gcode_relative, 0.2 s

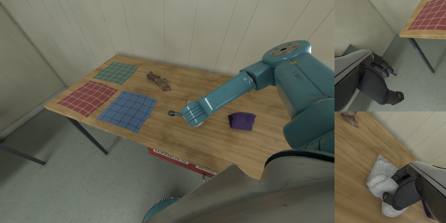R 411 -323 825, 6 -8 -100, 56 -82 10, 11, tips 16 40 120, 21 64 124, 4 67 124. L 515 380 952, 0 0 -100, -95 -30 1, 50, tips 15 -14 124, 21 -79 125, 4 -79 125. Base. Head -28 50. Camera 153 -36 1314, 57 -30 -77, -47 -88 0

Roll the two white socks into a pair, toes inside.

T1 G91 G1 X-0.6 Y0.2 Z0.3 A0.0 B0.0 C0.0 S0.3
T1 M100 (thumb) -2.2 -16.9 10.2
T1 M100 (index) 0.3 10.6 5.0
T1 M100 (middle) -0.2 4.2 2.8
T2 G91 G1 X0.0 Y0.0 Z0.0 A0.0 B0.0 C0.0 S50.1
